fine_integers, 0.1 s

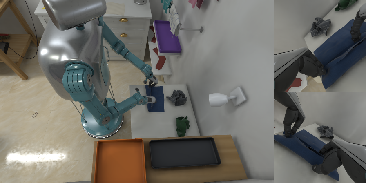R 456 -76 19, 5 26 -97, 100 0 5, 30, tips 15 23 125, 21 67 126, 4 68 126. L 486 74 25, -18 0 -98, -98 1 18, 0, tips 13 -37 125, 17 -51 125, 5 -52 126. Base. Camera 239 -595 1079, 10 50 -86, 99 -7 8
45637,-7556,1877,-21039,-21092,-3319,2953,1524,2274,12461,2080,6658,12557,409,6797,12580,48607,7392,2467,21223,-21340,-1883,0,1319,-3743,12548,1688,-5103,12549,524,-5186,12607,0,0,0

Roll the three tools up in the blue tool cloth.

45499,-7599,1777,-21037,-21084,-3294,1397,1524,2874,12461,2080,6758,12557,416,6871,12618,48610,7396,2453,21223,-21342,-1884,0,1755,-6402,11474,1971,-3505,11884,513,-4317,12082,4,12,0
